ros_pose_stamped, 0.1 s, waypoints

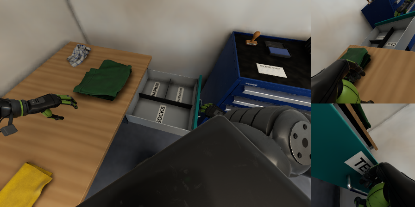R 224 -492 701, 47 -14 -87, 85 35 40, 30, tips 15 24 124, 21 69 126, 4 69 125, -12 69 121, -28 71 109. L 516 174 901, 4 -20 -98, -24 95 -20, 60, tips 15 -9 124, 21 -84 125, 4 -84 125, -13 -85 122, -28 -87 109. Base. Head -31 57. Camera 80 -37 1384, 46 -28 -84, -52 -85 0
right_pose: {position: {x: 0.2242, y: -0.4919, z: 0.7015}, orientation: {x: 0.563, y: 0.787, z: 0.083, w: 0.238}}
right_gripper: {position: 0.0299}
right_thumb: {thumb_x: 0.0146, thumb_y: 0.0245, thumb_z: 0.1243}
right_index: {index_x: 0.0212, index_y: 0.0692, index_z: 0.1256}
right_middle: {middle_x: 0.0038, middle_y: 0.0695, middle_z: 0.1252}
right_ring: {ring_x: -0.0122, ring_y: 0.0694, ring_z: 0.1214}
right_little: {little_x: -0.0277, little_y: 0.0713, little_z: 0.1090}
left_pose: {position: {x: 0.5163, y: 0.1744, z: 0.9015}, orientation: {x: -0.124, y: 0.987, z: -0.100, w: 0.008}}
left_gripper: {position: 0.0598}
left_thumb: {thumb_x: 0.0146, thumb_y: -0.0092, thumb_z: 0.1243}
left_index: {index_x: 0.0213, index_y: -0.0838, index_z: 0.1253}
left_middle: {middle_x: 0.0040, middle_y: -0.0841, middle_z: 0.1250}
left_ring: {ring_x: -0.0125, ring_y: -0.0845, ring_z: 0.1216}
left_little: {little_x: -0.0278, little_y: -0.0870, little_z: 0.1094}
base: {forward: 0.0000, left: 0.0000, turn_left: 0.000}
head: {pan: -0.548, tilt: 1.001}

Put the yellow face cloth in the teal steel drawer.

right_pose: {position: {x: 0.2197, y: -0.4905, z: 0.7172}, orientation: {x: 0.563, y: 0.787, z: 0.083, w: 0.238}}
right_gripper: {position: 0.0337}
right_thumb: {thumb_x: 0.0146, thumb_y: 0.0215, thumb_z: 0.1243}
right_index: {index_x: 0.0212, index_y: 0.0712, index_z: 0.1256}
right_middle: {middle_x: 0.0038, middle_y: 0.0715, middle_z: 0.1252}
right_ring: {ring_x: -0.0122, ring_y: 0.0724, ring_z: 0.1214}
right_little: {little_x: -0.0277, little_y: 0.0743, little_z: 0.1090}
left_pose: {position: {x: 0.5168, y: 0.1750, z: 0.9010}, orientation: {x: -0.124, y: 0.987, z: -0.099, w: 0.007}}
left_gripper: {position: 0.0592}
left_thumb: {thumb_x: 0.0147, thumb_y: -0.0098, thumb_z: 0.1243}
left_index: {index_x: 0.0212, index_y: -0.0840, index_z: 0.1253}
left_middle: {middle_x: 0.0041, middle_y: -0.0842, middle_z: 0.1251}
left_ring: {ring_x: -0.0125, ring_y: -0.0847, ring_z: 0.1216}
left_little: {little_x: -0.0276, little_y: -0.0861, little_z: 0.1094}
head: {pan: -0.535, tilt: 0.994}
